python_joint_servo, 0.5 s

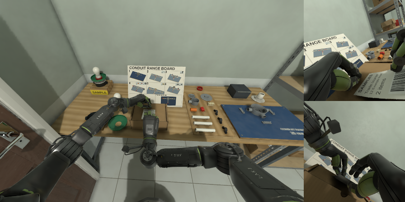R joints 50 12 -97 99 -48 -92 97, 505 43 951, 86 2 -51, 51 0 86, 16, tips 15 31 124, 24 61 125, 7 61 125, -10 40 66, -22 39 59. L joints 46 23 -42 61 -68 42 125, 622 46 924, 14 -65 -75, -59 55 -59, 0, tips 15 -44 123, 25 -49 125, 7 -52 127, -10 -42 60, -22 -40 55. Torso joints 455. Base. Camera 106 5 1431, 74 3 -67, 5 -100 0
right.servo_j([0.871, 0.211, -1.685, 1.736, -0.831, -1.606, 1.690])
right.gripper.move(0.016)
right.move_thumb(0.015, 0.031, 0.124)
right.move_index(0.024, 0.061, 0.125)
right.move_middle(0.007, 0.061, 0.125)
right.move_ring(-0.010, 0.040, 0.066)
right.move_little(-0.022, 0.039, 0.059)
left.servo_j([0.809, 0.395, -0.738, 1.067, -1.194, 0.741, 2.179])
left.gripper.move(0.000)
left.move_thumb(0.015, -0.044, 0.123)
left.move_index(0.025, -0.049, 0.125)
left.move_middle(0.007, -0.052, 0.127)
left.move_ring(-0.010, -0.042, 0.060)
left.move_little(-0.022, -0.040, 0.055)
torso.move(0.455)
base.move(0.000, 0.000, 0.000)

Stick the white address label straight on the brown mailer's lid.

right.servo_j([0.869, 0.209, -1.685, 1.738, -0.833, -1.609, 1.688])
right.gripper.move(0.017)
right.move_thumb(0.015, 0.030, 0.124)
right.move_index(0.024, 0.062, 0.125)
right.move_middle(0.007, 0.062, 0.125)
right.move_little(-0.021, 0.039, 0.059)
left.servo_j([0.805, 0.389, -0.741, 1.052, -1.195, 0.744, 2.172])
left.move_thumb(0.016, -0.048, 0.122)
left.move_index(0.023, -0.044, 0.123)
left.move_middle(0.006, -0.045, 0.124)
left.move_little(-0.021, -0.040, 0.055)
